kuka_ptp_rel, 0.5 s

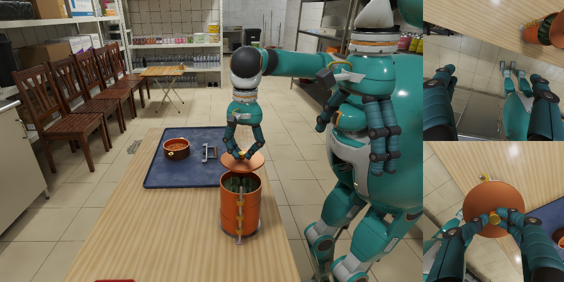R joints 112 21 -69 59 -84 98 -77, 524 59 255, 1 1 -100, 76 -65 0, 11, tips 0 -15 145, 12 13 146, -12 13 146. L joints 115 82 -68 98 -65 110 -43, 424 291 387, 0 0 -100, -1 -100 0, 126, tips 0 75 145, 12 -74 147, -12 -74 147. Torso joints 467. Base. Camera 740 603 593, -21 -86 -46, -97 25 -3

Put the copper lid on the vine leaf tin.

R: PTP_REL {A1 -3.21, A2 -0.19, A3 -2.33, A4 3.28, A5 -2.79, A6 -3.31, A7 1.87}
R: GRIP(0.2)
